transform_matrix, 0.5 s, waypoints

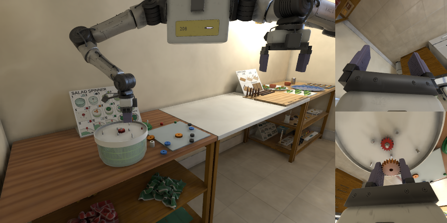R 307 -303 196, 0 -1 -100, -95 -32 0, 40. L 445 270 445, 0 0 -100, 0 100 0, 94. Base. Camera 1057 28 498, -93 -17 -32, -18 98 -1
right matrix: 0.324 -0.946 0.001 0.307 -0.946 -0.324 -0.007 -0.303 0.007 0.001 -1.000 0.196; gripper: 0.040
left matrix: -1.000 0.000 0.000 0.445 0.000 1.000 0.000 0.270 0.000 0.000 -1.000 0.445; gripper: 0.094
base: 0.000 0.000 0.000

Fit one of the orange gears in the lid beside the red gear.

right matrix: 0.330 -0.944 0.000 0.307 -0.944 -0.330 0.005 -0.304 -0.005 -0.002 -1.000 0.153; gripper: 0.000
